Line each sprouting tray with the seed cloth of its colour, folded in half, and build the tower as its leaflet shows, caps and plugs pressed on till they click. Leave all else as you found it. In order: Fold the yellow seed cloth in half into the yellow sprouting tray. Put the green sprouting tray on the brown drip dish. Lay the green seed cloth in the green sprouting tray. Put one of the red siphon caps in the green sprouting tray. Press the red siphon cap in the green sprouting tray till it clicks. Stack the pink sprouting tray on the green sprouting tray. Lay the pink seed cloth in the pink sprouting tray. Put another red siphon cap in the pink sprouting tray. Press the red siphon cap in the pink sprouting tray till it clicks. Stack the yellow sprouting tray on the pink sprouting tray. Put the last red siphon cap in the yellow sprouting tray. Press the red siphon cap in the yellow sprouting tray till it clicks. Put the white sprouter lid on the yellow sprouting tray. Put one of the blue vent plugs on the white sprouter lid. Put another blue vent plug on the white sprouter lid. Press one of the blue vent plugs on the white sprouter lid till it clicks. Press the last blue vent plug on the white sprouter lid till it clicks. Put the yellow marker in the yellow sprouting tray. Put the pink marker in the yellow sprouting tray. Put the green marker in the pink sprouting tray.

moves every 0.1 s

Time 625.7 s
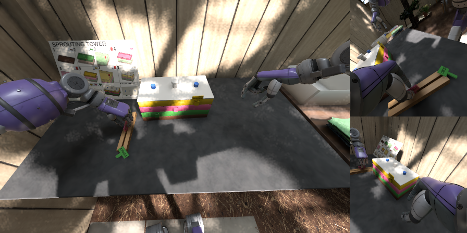C551 R568572332472595486450497586022t515521624i515573626m506544574r490540566e625523251 L445605327499600500400499498002t515466624i516441626m506457574r490460566e393544263

Lt500496500i501505500
Lt500496500i501505500
Lt500496500i500505500
Lt500499500i500503500
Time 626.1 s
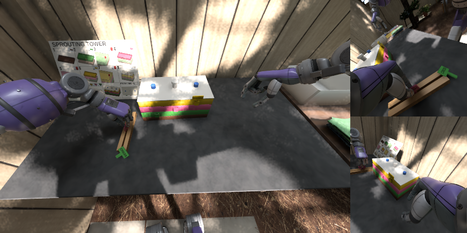C551 R568572332472595486450497586022t515521624i515573626m506544574r490540566e625523251 L445605327499600500400499498000t515462625i516445626m506457574r490460566e393544263

Lt500496499i500505498m500500499r500500499
Lt501493497i502508496m500500497r500500497
Lt501492497i501506497
Lt501489497i501508498m500500497r500500497
